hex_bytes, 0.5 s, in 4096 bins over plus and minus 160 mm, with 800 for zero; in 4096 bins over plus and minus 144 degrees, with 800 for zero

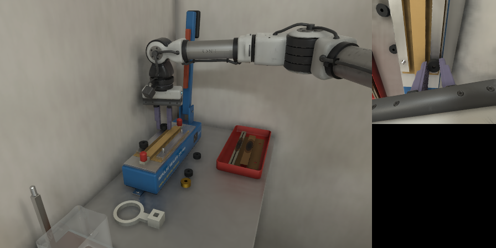R -69 333 693, 0 100 0, -99 0 11, 22. Base. Camera 428, 0 43 90, 100 0 0

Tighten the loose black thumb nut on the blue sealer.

8027FF8028057FB8E2B01800800800
